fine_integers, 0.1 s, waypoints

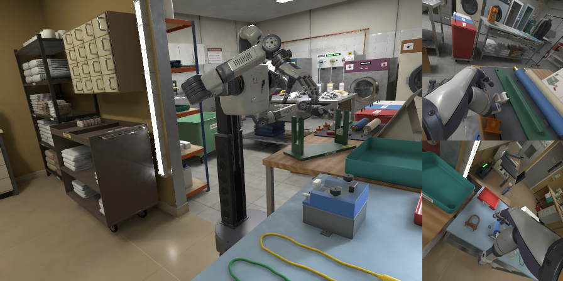R 518 -340 325, 0 0 -100, 100 0 0, 96, tips 15 -12 123, 21 106 124, 4 106 125, -13 107 122, -28 104 102. L 301 658 66, 83 -2 -56, -3 -100 0, 27, tips 15 -18 124, 15 -76 125, 6 -43 74, -10 -40 66, -21 -39 59. Base. Camera 920 -1245 444, -67 70 -26, 73 67 -8
51750,-33972,32463,22221,22202,4,9600,1499,-1203,12307,2110,10564,12424,397,10633,12533,-1252,10668,12163,-2812,10436,10223,30140,65801,6562,27654,-475,14647,2693,1486,-1779,12426,1499,-7626,12537,632,-4317,7374,-973,-4035,6587,-2149,-3921,5929,0,0,0

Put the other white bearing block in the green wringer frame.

51723,-33940,32426,22219,22203,0,9600,1492,-1200,12307,2112,10562,12425,393,10631,12533,-1256,10666,12164,-2815,10434,10224,30810,65959,5564,27618,-729,14610,2695,1499,-1753,12427,1500,-7631,12535,628,-4334,7271,-975,-4040,6575,-2085,-3965,5796,2,35,3
